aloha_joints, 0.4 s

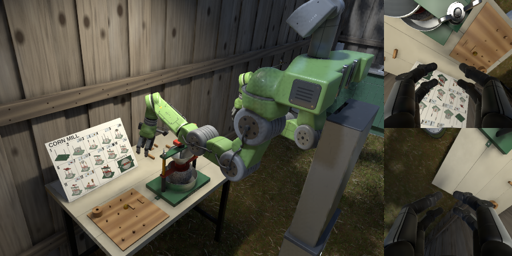R joints 23 -25 94 48 118 144 63, 458 -378 290, 8 -11 -99, 82 57 0, 19, tips 18 -18 146, 18 18 146, -18 18 146, -18 -18 146. L joints -6 14 64 26 34 -119 -13, 638 169 241, 16 10 -98, -53 85 0, 42, tips 19 29 147, 18 -29 146, -18 -28 146, -18 28 146. Torso joints 809. Base. Camera -210 862 932, 56 -69 -46, -75 -66 7
[-0.102, 0.253, 1.119, 0.458, 0.586, -2.069, -0.232, 0.33, 0.019, 0.029, 0.147, 0.018, -0.029, 0.146, -0.018, -0.028, 0.146, -0.018, 0.028, 0.146, 0.402, -0.434, 1.645, 0.846, 2.068, 2.513, 1.107, 0.15, 0.018, -0.018, 0.146, 0.018, 0.018, 0.146, -0.018, 0.018, 0.146, -0.018, -0.018, 0.146, 0.809, 0.000, 0.000, 0.000]

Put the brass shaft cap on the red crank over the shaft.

[0.029, 0.253, 0.971, 0.484, 0.492, -1.885, -0.350, 0.33, 0.019, 0.028, 0.147, 0.018, -0.029, 0.146, -0.018, -0.029, 0.146, -0.018, 0.028, 0.147, 0.402, -0.434, 1.645, 0.846, 2.068, 2.513, 1.108, 0.16, 0.018, -0.018, 0.146, 0.018, 0.018, 0.146, -0.018, 0.018, 0.146, -0.018, -0.018, 0.146, 0.810, 0.000, 0.000, 0.000]
